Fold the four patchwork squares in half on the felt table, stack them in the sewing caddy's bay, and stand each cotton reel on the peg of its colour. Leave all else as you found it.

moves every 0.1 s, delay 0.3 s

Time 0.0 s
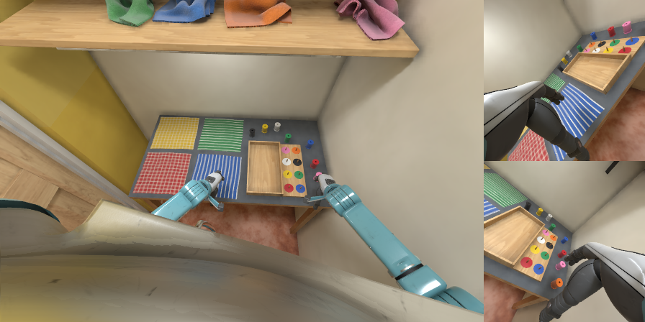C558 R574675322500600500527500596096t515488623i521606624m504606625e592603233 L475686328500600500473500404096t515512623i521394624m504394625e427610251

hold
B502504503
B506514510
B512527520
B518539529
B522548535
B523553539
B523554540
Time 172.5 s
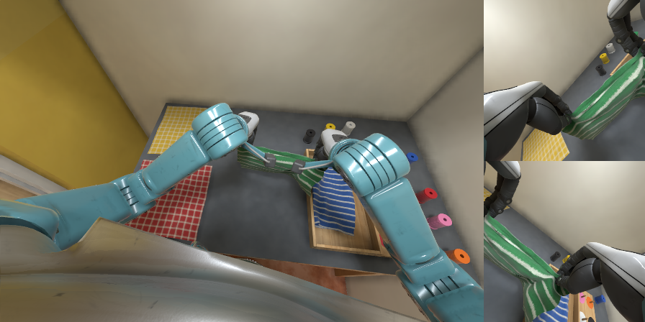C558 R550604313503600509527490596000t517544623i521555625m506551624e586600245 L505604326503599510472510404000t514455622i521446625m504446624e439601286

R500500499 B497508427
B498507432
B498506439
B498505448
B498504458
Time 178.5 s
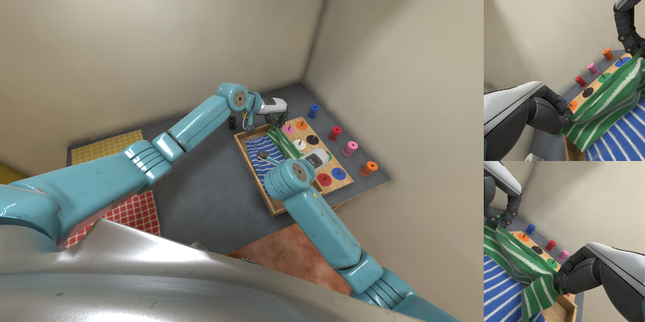C558 R551625321517595528581471550000t519544623i521555625m504548623e566607240 L532625364527596511412529462000t512455622i522449625m504445625e448590300

R485501493 L484501494500500500500
R483501492 L482501493
R483502492 L482502493
R483502492 L483502493
R483503493 L483503494
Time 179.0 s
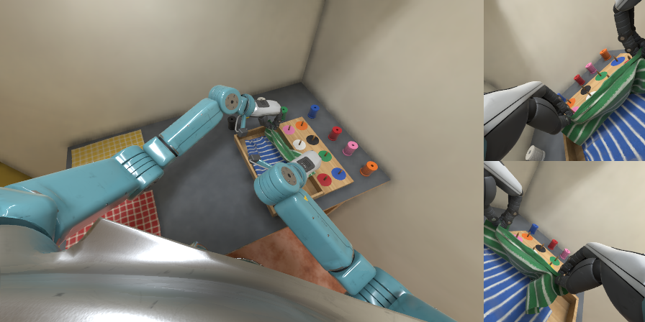C558 R545626319517595528581471551000t519544623i521555625m504548623e564608240 L526626361527596512412529462000t512455622i522449625m504445625e443592298

R484505493 L482505493
R484507492e496500502 L483506493
R484508492e501498506 L484508493
R484509493e501497508 L484509495
R485509494e500497508 L484509495
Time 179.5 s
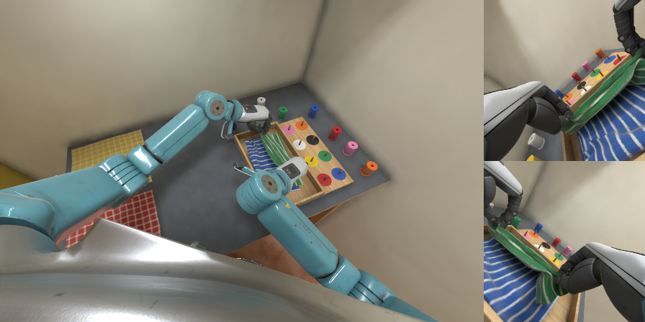C558 R536628315517595528581471550000t519544623i521555625m504548623e558608239 L518628357527596512412529462000t512455622i522449625m504445625e434595294

R486509494500500500500e500497508 L485509495
R488509495e501497508 L488509495
R492507496e501497507 L491507497
R495504497e502498505 L494504498
R498502499
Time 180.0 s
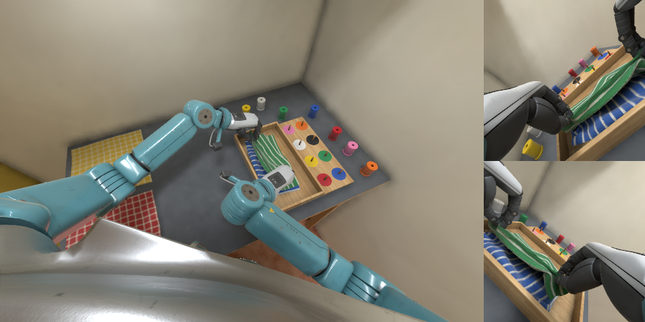C558 R528632312517594528581470550000t519544623i521555625m504548623e558607243 L510632354527596512412529462000t512455622i522449625m504445625e427597290

L499501500
hold
hold
hold
R502498500 L502498501
R503495501 L503495502
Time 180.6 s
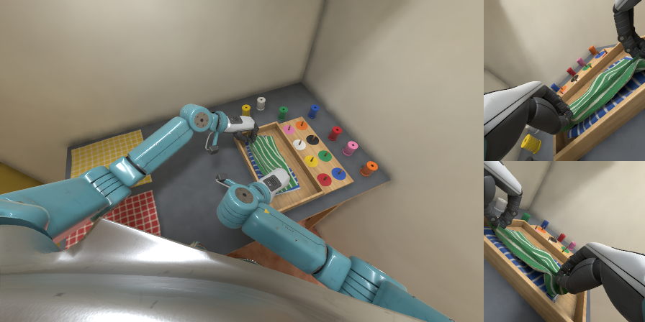C558 R526634311517594528581470550000t519544623i521555625m504548623e558606245 L508634353527596512412529462000t512455622i522449624m504445625e425597288

R506491502499499501500e504501498 L506491503500500501500
R509487503499498501500e503503494 L509487504
R513484505498497501500e503503493 L512483506499499502500
R515482506497497501500e504502495 L514481506
R517481507497496500500e508500500 L515480507499499502500
R518482507497496500500 L515481507499499502500
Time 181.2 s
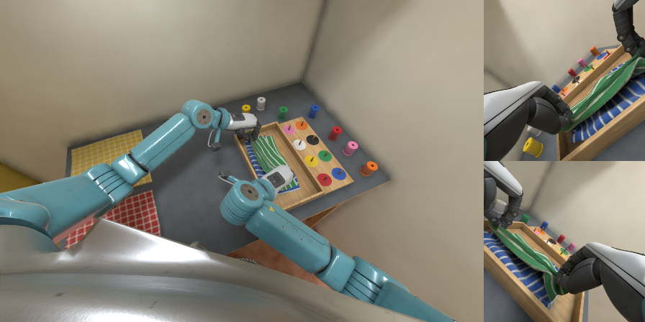C558 R528630312516595527581472552000t518544623i521555625m504548623e559606244 L510631354526596512412529462000t512455622i522449624m504445625e427597290

R518482508497496499500 L514482507499498502500
R518483508497496499500 L515482506
R519483508496496499500 L514482507500498501500
R520482509496496498500 L515483507499497501500
R521483509495496497500 L515483507499496502500
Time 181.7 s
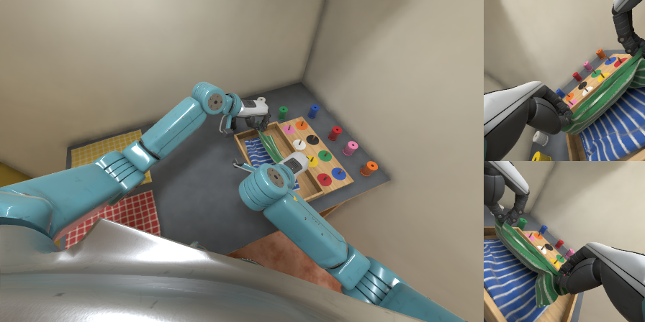C558 R536621315513596523577475559000t518544623i521555625m504548623e563606245 L517621357523597510412525459000t512455622i522449625m504445625e433594296

R521484509494495497500e510494509 L515484506500495502500
R521486509494495496500e509494508 L514486506500495501500
R521489510494495495500e510493508 L514489506500495500500
R521494510494496493500 L515494507500496500500
R521498510494496492500 L515497507500496500500t507471484e510493507
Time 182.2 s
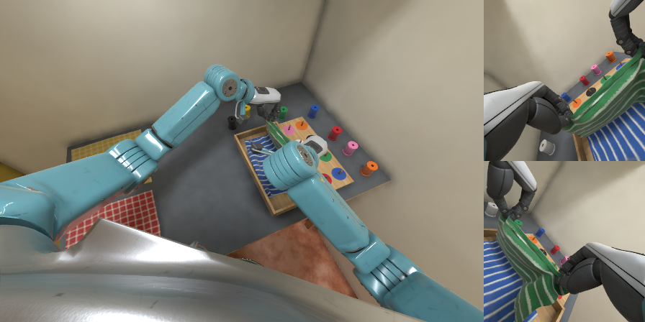C558 R546613319515598516572478566000t518544623i521555625m504548623e569603250 L524613360520597511414522454000t512455622i522449625m504445625e441590301

R519500509495497492500 L513499506501496499500e506493507
R516500508496498492500 L510499505501496498500e503495504
R511500505497498493500 L507500503e503497502
R507500503498499495500 L504500503501498499500
R504500501 L502500502501499500500
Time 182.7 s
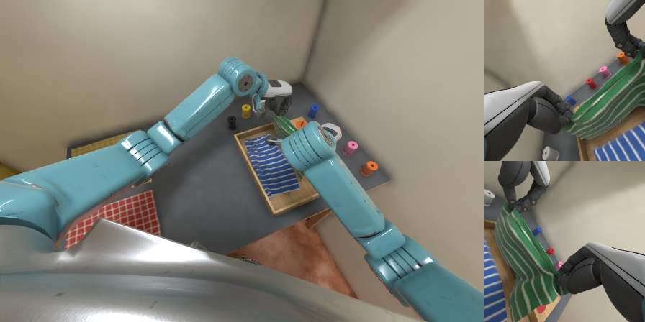C558 R556610324526596508564477573000t518544623i521555625m504548623e574599254 L532610363519597512418523448000t512455622i522448625m504445625e447587303

R502500500
hold
hold
hold
hold
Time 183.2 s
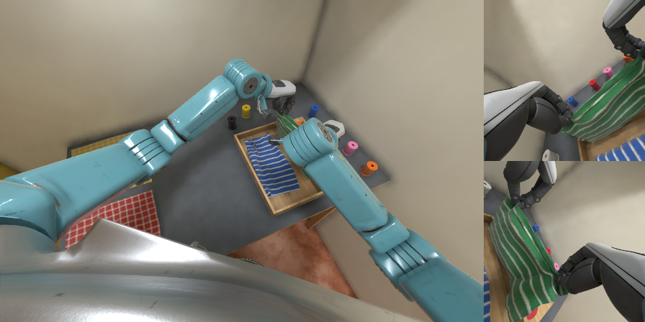C558 R560610326532595506561475575000t518544623i521555625m504548623e576598256 L534610364521597514419525446000t512455622i522448625m504445625e449586304

hold
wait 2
R501502500 L499501501
R501504500 L499502501
R501507499500499499500 L499505501500499499500
R501510499 L499508500501499499500
